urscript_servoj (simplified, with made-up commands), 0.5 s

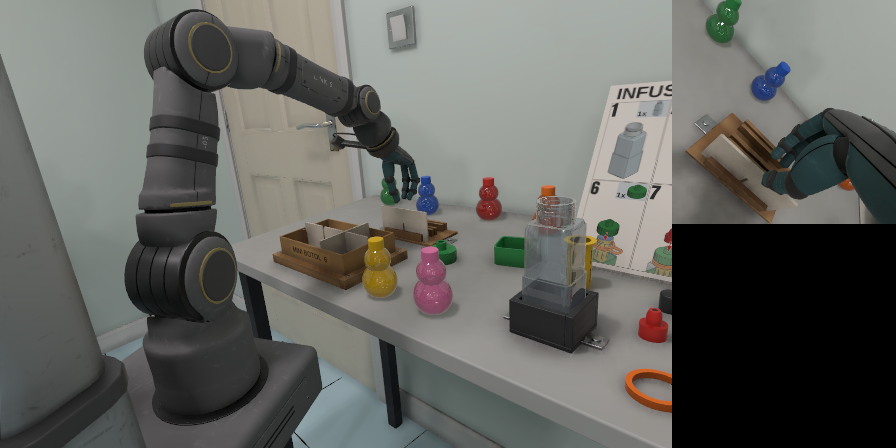R joints -2 12 -20 102 -3 30 12, 529 -138 96, -1 0 -100, 90 -43 -1, 15, tips 12 26 105, 17 53 106, 3 53 106. Torso joints 407. Base. Camera -290 -384 314, 86 42 -29, 40 -91 -13
servoj([-0.0351, 0.2105, -0.3459, 1.7813, -0.0558, 0.5308, 0.2058])
rq_move(209)
set_thumb([0.012, 0.026, 0.105])
set_index([0.017, 0.053, 0.106])
set_middle([0.003, 0.053, 0.106])
set_torso([0.407])
set_base([0.000, 0.000, 0.0000])

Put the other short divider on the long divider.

servoj([-0.0309, 0.2446, -0.3421, 1.8308, -0.0487, 0.4460, 0.2101])
rq_move(208)
set_thumb([0.013, 0.025, 0.105])
set_middle([0.004, 0.054, 0.105])
set_base([0.000, 0.000, -0.0001])
